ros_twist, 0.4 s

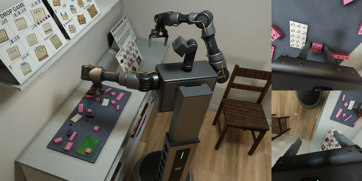R 453 60 1299, 0 0 -100, 0 100 0, 110. L 438 519 829, 0 0 -100, 33 94 0, 46. Base. Camera -1102 649 2266, 73 -21 -66, -22 -97 6

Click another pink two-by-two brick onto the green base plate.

right_twist: {linear: {x: 0.000, y: 0.000, z: 0.000}, angular: {x: 0.00, y: 0.00, z: 0.00}}
right_gripper: {position: 0.110}
left_twist: {linear: {x: 0.000, y: 0.001, z: 0.000}, angular: {x: -0.02, y: 0.00, z: 0.00}}
left_gripper: {position: 0.000}
cmd_vel: {linear: {x: 0.000, y: 0.000}, angular: {z: 0.000}}
